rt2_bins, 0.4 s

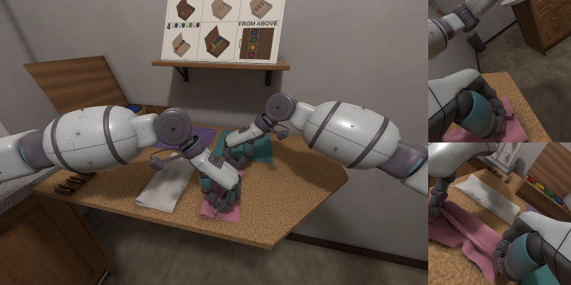R 745 16 929, 1 0 -100, 6 100 0, 0, tips 22 52 151, 30 69 154, 6 66 153. L 563 54 929, 1 0 -100, 7 100 0, 0, tips 21 -50 152, 30 -68 155, 6 -65 154. Base. Head 10 32. Camera 248 15 1326, 84 14 -52, 17 -99 0

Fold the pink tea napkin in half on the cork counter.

0 128 130 125 128 126 128 255 128 128 128 128 128 128 128 128 128 128 127 126 128 126 128 255 128 128 128 128 128 128 128 128 128 128 128 128 128 128
